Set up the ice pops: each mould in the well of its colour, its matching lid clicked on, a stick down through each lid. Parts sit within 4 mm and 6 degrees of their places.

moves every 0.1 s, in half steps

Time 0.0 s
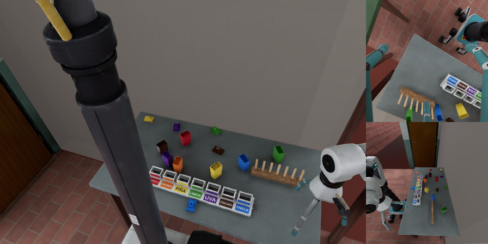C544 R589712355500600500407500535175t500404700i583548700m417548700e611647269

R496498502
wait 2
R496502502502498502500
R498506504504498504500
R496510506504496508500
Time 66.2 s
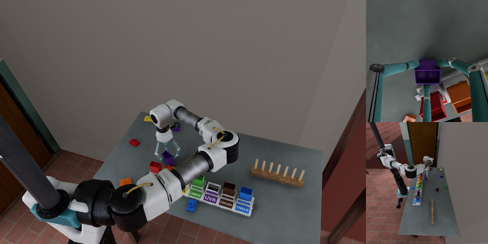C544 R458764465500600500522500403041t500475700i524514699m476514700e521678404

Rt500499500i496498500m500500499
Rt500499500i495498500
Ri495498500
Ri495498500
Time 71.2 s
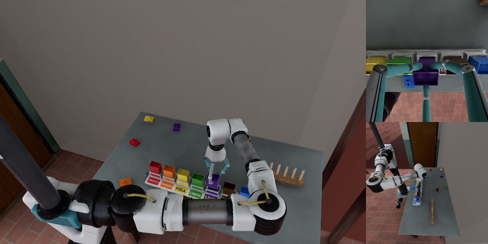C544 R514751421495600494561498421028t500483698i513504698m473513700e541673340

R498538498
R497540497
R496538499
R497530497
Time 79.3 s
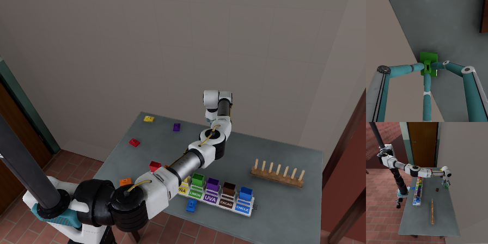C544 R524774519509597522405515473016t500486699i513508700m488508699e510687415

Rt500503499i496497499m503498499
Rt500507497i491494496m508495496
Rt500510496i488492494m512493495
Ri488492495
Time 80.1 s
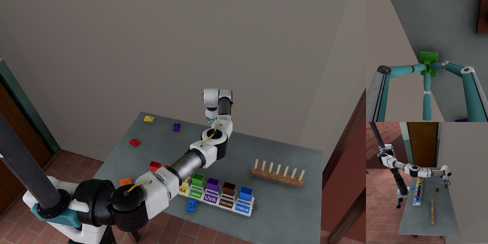C544 R524770518509597522405515472012t500488698i511507699m490506698e512685414

R473438415500490500500
R466438392500488500500e582462401
R461444377500486502500t500510497i487491495m512494496e580464392
R458448372500486502500i487490494
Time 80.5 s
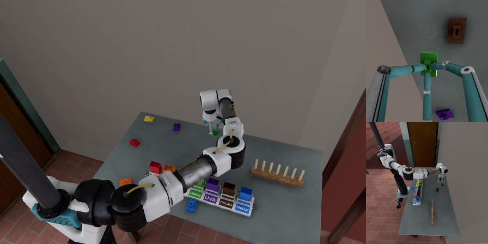C544 R519760501508597524407516466012t500488698i511507699m490506698e525679399

R456454370498486502500
R456454370498486502500
R454456370498486502500
R454458370498486502500
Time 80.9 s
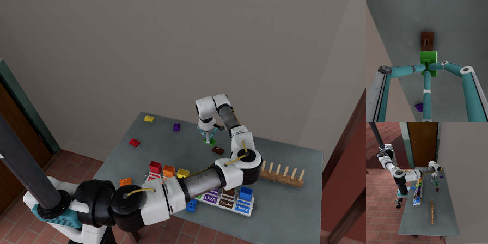C544 R512754480506597524410516459007t500490698i510505698m493504697e534675381

R455462368498488502500t500509497i487493495m510494496
R457464368498488502500
R457466368498488502500
R457468368500486502500t500509497i488492495
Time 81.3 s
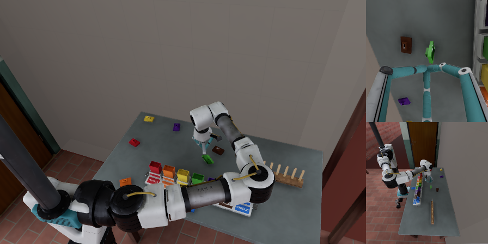C544 R505748459504597524413515453000t500494697i504503696m496502696e539674363

R455472368500486500500t500495502i506503503m493504503
R455476366498486500500m494504503
R458482372498486500500t500495502
R461488383498488502500t500498501
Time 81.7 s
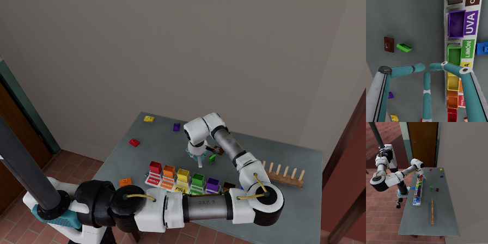C544 R498745438502597525417516446010t500489699i510506699m491505699e541673346

R467498403498488502500
R475510427498488502500
R481514453498488502500
hold
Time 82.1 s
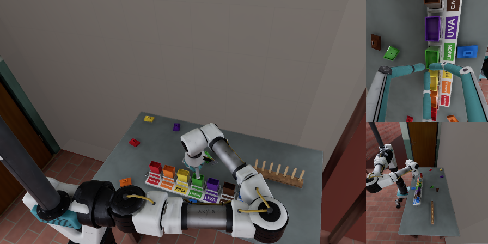C544 R494746426500597524421515441010t500488699i510506699m490506699e540672334

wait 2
R498498500500500500500
hold
R498496500t500497500i503501500m497502500
R502488509495502503500t500491500i508504500m492505500
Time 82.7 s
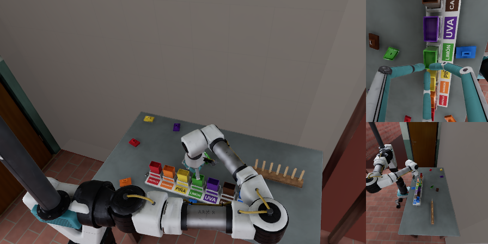C544 R494746426500597524421514440012t500487699i511506699m490506699e540672333

R508482522490502508500t500486500i512507500m488507500
R517486546483504515500t500484500i514508500m485508500
R526496569477504520500t500484500i515509500m485509500e506500579
R531508584473506523500t500484500i515509500m485509500e504500597
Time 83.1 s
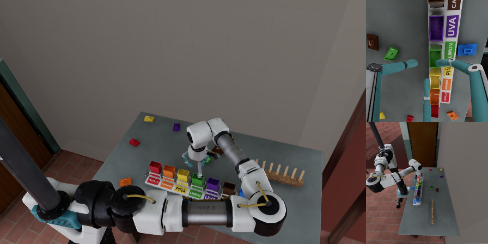C544 R496745431493598516420504441051t500468700i527516699m473516699e541673341

R536514591473506523500t500484500i515509500m485509500
R536520589473506523500t500485500i513508500m487508500
R536522589475506523500
R537526588475506523500i504502500m496502500
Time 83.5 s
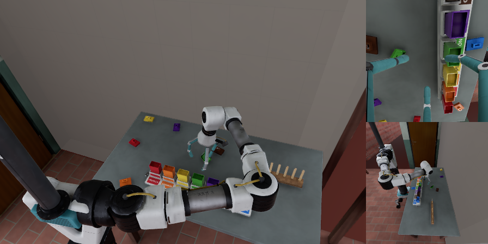C544 R502748445480598500419484444090t500448700i544526699m456526699e540674359

R537528588475506523500
R535532587477506524500
R535536585477506524500
R534544581477506524500
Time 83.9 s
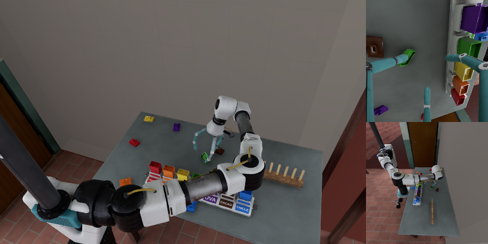C544 R507753459466593487421464450091t500448700i545526699m455526699e535678379

R532548572477506524500
R525548556477508524500
R517542536479508522500
R508528518485506515500
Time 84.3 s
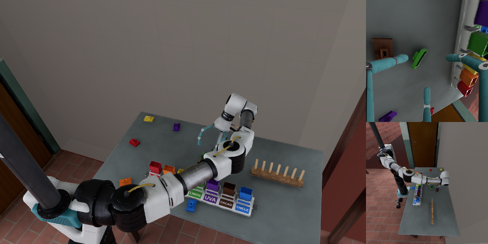C544 R511761469452585476426447459092t500448700i545526699m455526699e524685399

hold
hold
R497498497500500500500
hold
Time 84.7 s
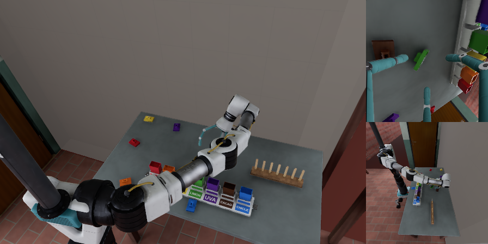C544 R511762470449582473427442462092t500448700i545526699m455526699e520688404

hold
R497496497
Rt500510500
hold
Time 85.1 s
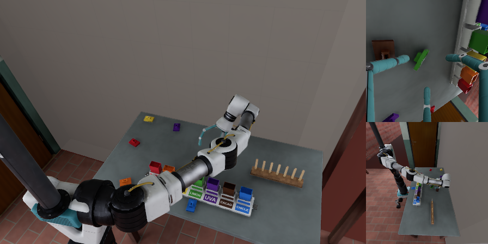C544 R511762470449582473427442462087t500454700i545526699m455526699e519688404

Rt500512499
Rt500512498
Rt500512498
Rt500512498
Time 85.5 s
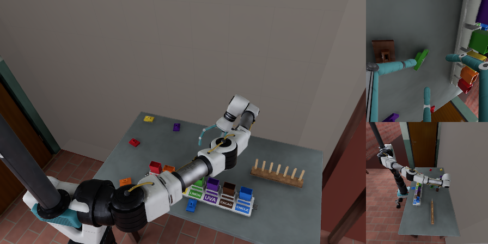C544 R511762470449582473427442462077t500469697i545526699m455526699e519688404

Rt500511497
Rt500511497
Rt500511497
Rt500511496
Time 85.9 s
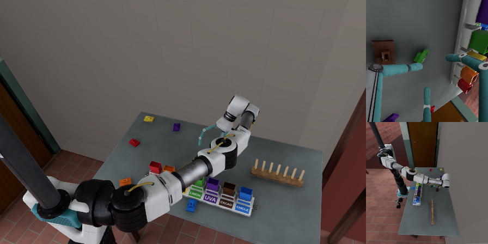C544 R511762470449582473427442462067t500484694i545526699m455526699e519688404

Rt500511496
Rt500511496
Rt500511495
Rt500510495
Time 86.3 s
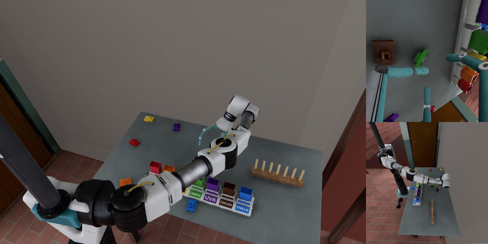C544 R511762470449582473427442462057t500499687i545526699m455526699e519688404

Rt500503501
Rt500503501
Rt500509495
Rt500510495
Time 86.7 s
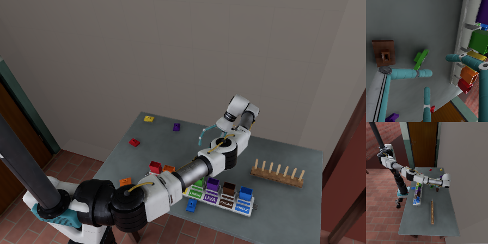C544 R511762470449582473427442462062t500508684i545526699m455526699e519688404

Rt500510494
Rt500509494
Rt500509494
Rt500509493
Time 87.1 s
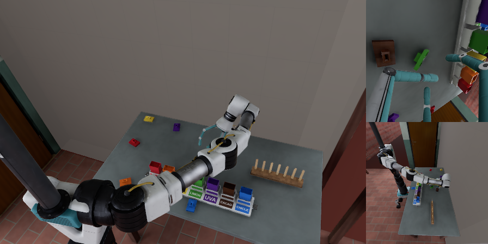C544 R511762470449582473427442462070t500520677i545526699m455526699e519688404

Rt500508494
Rt500508495
Rt500506496
Rt500506497
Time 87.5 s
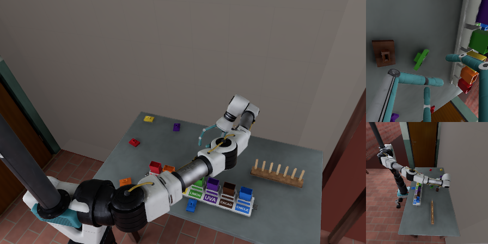C544 R511762470449582473427442462077t500530670i545526699m455526699e519688404

Rt500506497
Rt500506497
Rt500506496
R498506498t500506496
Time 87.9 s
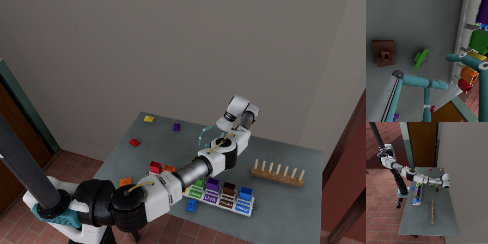C544 R511762470449582473427442462082t500538665i545526699m455526699e519688404

R500522498t500506496
R502540500t500506496
R500554500t500506496
R498558500t500505496
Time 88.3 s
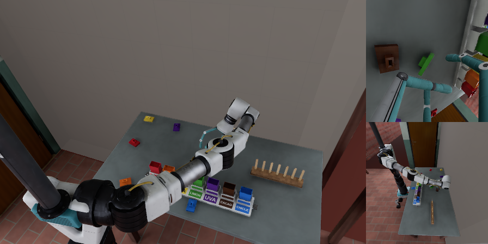C544 R512769470449582473428442462087t500546660i545526699m455526699e517691406

R497554497t500505496
R495542497t500505496
R495530495t500505496
R495516495t500503498
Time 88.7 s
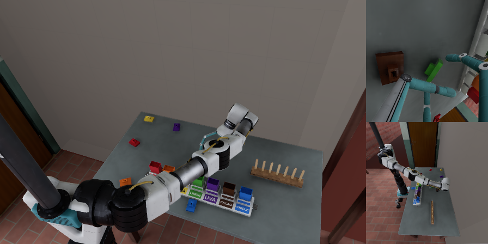C544 R512777470449582473428442462092t500553654i545526699m455526699e514695409

R497506495
hold
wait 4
R495496495
hold
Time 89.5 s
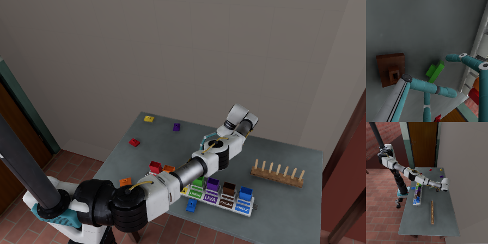C544 R512778470449582473427442462092t500553654i545526699m455526699e513696409

hold
R495496495
hold
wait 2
Ri491495500m509495500
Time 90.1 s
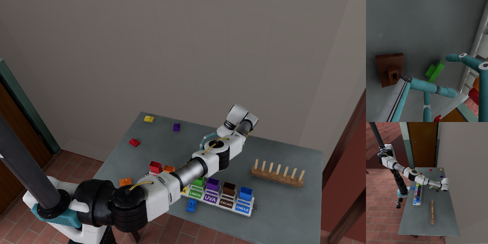C544 R512777470449582473427442462092t500553654i545526699m455526699e513696409

hold
Ri491495500m508495500
Ri493496500m507496500
Ri493496500m507496500
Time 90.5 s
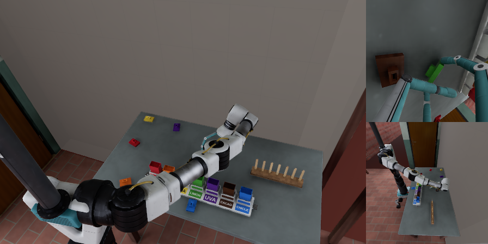C544 R512777470449582473427442462076t500553654i534520699m465520699e513696409

Ri493496500m507496500
Ri492496500m508496500
Ri491496499m509496499
Ri489496499m511496499
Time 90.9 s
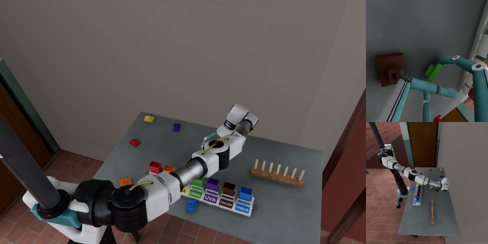C544 R512777470449582473427442462074t500553654i534518700m466518700e513696409

Ri488497498m512497498
Ri488498498m512498498
Ri487499498m513499498
hold
hold
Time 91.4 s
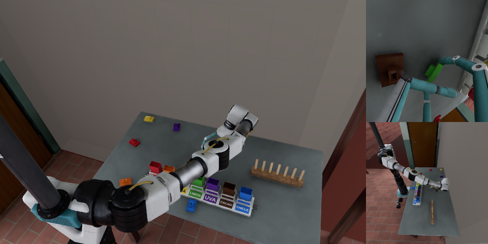C544 R512777470449582473427442462074t500553654i533519700m467519700e513696409

R495486495506502489500
R493476492511504478500
R492468490517506469500
R490466490518506465500
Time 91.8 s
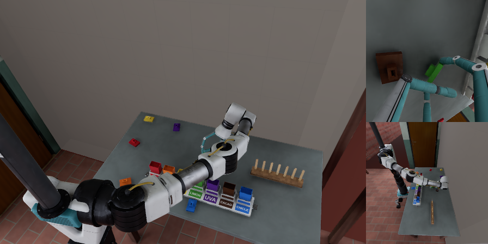C544 R512776470457587478422451461074t500553654i533519700m467519700e522691401

R487472493518506463500e551448435
R487476495519506461500
R487480493519506461500
R488484491519508459500
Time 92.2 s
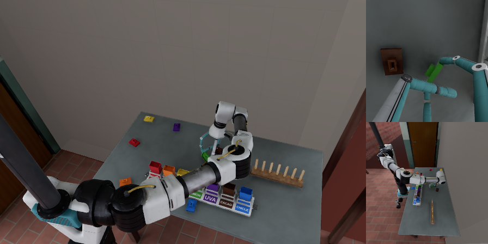C544 R512773470476596488412474460074t500553654i533519700m467519700e529683390

R488486491519508459500
R485488493519508459500
R485488493517506459500
R485488493517506459500
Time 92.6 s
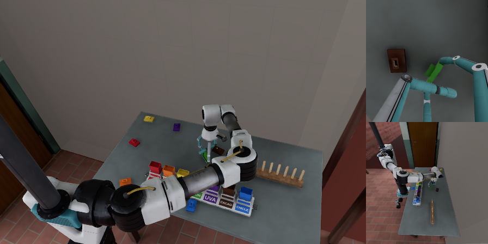C544 R512771469499600500407499463074t500553654i533519700m467519700e532677385

R485490493515506456500
R485490493515508456500
R483492492516508454500
R483494494516508454500
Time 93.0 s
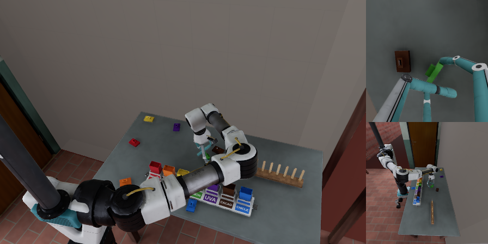C544 R512770469524597508409525467074t500553654i533519700m467519700e532674386

R481494494516506454500
R483496494516506454500
R481496494514508454500e467498558
R483500494514508452500e462500565
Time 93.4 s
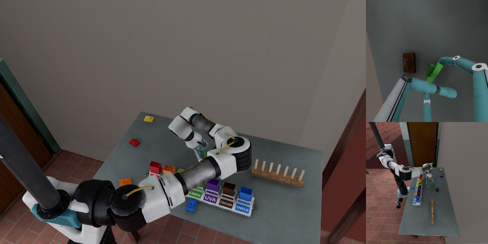C544 R511769468548587515417550474074t500553654i533519700m467519700e528674393

R480502496514508452500
R480504496514508452500
R481506494512508452500
R483506494512508453500
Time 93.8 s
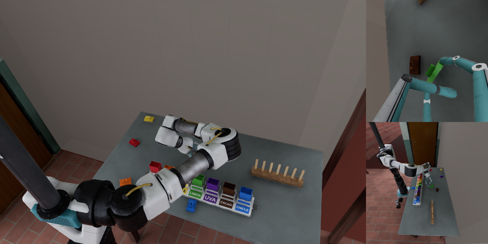C544 R510769468570570518433572482074t500553654i533519700m467519700e520675406

R486504497509504467500
R492500498506502481500
R497498497
hold
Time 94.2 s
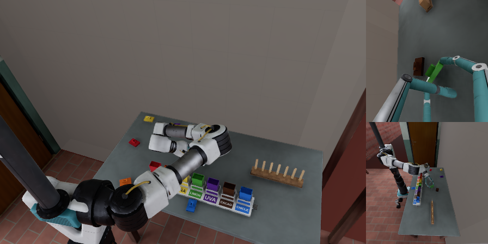C544 R509769468579558520444582487074t500553654i533519700m467519700e514679412

R498498498
hold
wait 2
R500498500
hold
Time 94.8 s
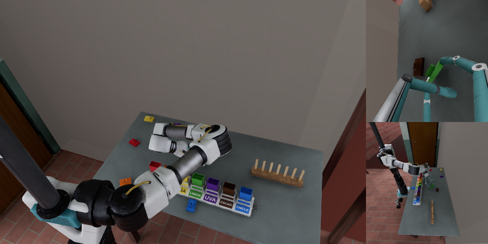C544 R509769468579558520444582487074t500553654i533519700m467519700e514679412

R500498500
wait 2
R498506500
R496512499
R494514499
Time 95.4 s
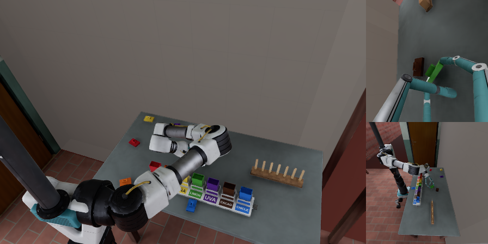C544 R509770468579558519444582487074t500553654i533519700m467519700e514679412

R493510496
R493504496
R493502496
R492502498
